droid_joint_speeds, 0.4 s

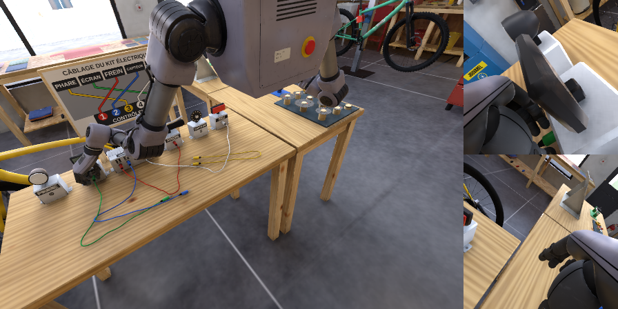R joints -12 26 133 18 -82 18, 400 -330 214, 0 2 -100, 100 0 0, 96, tips 15 -12 123, 26 106 124, 5 106 125, -16 106 122, -40 102 103. L joints 16 23 60 -15 -75 90, 454 582 47, 0 0 -100, 4 -100 0, 23, tips 15 -28 124, 22 -66 125, 5 -65 125, -11 -40 65, -27 -38 59. Torso joints 619. Base. Camera -454 427 672, 66 -41 -63, -58 -81 -7

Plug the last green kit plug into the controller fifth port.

[-0.01, 0.01, 0.00, 0.00, 0.00, 0.01, 0.00, 0.000, 0.000, 0.000, 0.000, 0.000, 0.000, 0.000, 0.000, 0.000, 0.000, 0.000, 0.000, 0.000, 0.000, 0.000, -0.34, 0.09, 0.60, 0.14, -0.16, -0.15, 0.76, 0.000, 0.000, 0.000, 0.000, 0.000, 0.000, 0.000, 0.000, 0.000, 0.000, 0.000, 0.000, 0.001, -0.001, 0.002, 0.000, 0.000, 0.000, 0.000]
